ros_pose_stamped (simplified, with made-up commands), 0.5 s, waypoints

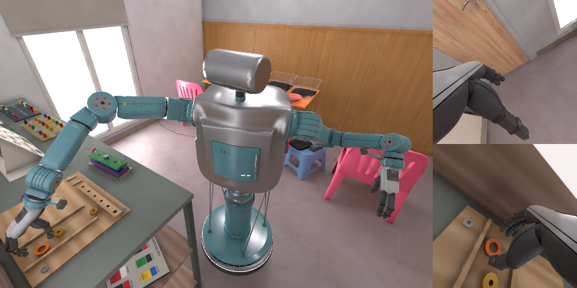R 651 -513 51, 0 0 -100, 91 -42 0, 53, tips 15 13 125, 24 80 125, 7 81 125. L 145 540 49, 0 0 -100, -100 0 0, 96, tips 15 12 123, 21 -106 124, 4 -106 125. Base. Camera 837 151 676, -79 -27 -56, -31 95 -1
right_pose: {position: {x: 0.6506, y: -0.5126, z: 0.0512}, orientation: {x: -0.842, y: -0.539, z: 0.000, w: 0.002}}
right_gripper: {position: 0.0530}
right_thumb: {thumb_x: 0.0148, thumb_y: 0.0126, thumb_z: 0.1246}
right_index: {index_x: 0.0241, index_y: 0.0804, index_z: 0.1255}
right_middle: {middle_x: 0.0065, middle_y: 0.0808, middle_z: 0.1253}
left_pose: {position: {x: 0.1449, y: 0.5401, z: 0.0493}, orientation: {x: 0.707, y: -0.707, z: 0.000, w: 0.000}}
left_gripper: {position: 0.0960}
left_thumb: {thumb_x: 0.0152, thumb_y: 0.0120, thumb_z: 0.1231}
left_index: {index_x: 0.0212, index_y: -0.1057, index_z: 0.1242}
left_middle: {middle_x: 0.0041, middle_y: -0.1062, middle_z: 0.1253}
base: {forward: 0.0000, left: 0.0000, turn_left: 0.000}

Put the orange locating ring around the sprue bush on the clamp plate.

right_pose: {position: {x: 0.6501, y: -0.5147, z: 0.0227}, orientation: {x: -0.844, y: -0.536, z: 0.002, w: -0.003}}
right_gripper: {position: 0.0526}
right_thumb: {thumb_x: 0.0149, thumb_y: 0.0122, thumb_z: 0.1245}
right_index: {index_x: 0.0241, index_y: 0.0806, index_z: 0.1255}
right_middle: {middle_x: 0.0065, middle_y: 0.0808, middle_z: 0.1252}
left_pose: {position: {x: 0.1447, y: 0.5403, z: 0.0496}, orientation: {x: 0.707, y: -0.707, z: 0.000, w: 0.000}}
base: {forward: 0.0000, left: -0.0002, turn_left: 0.000}
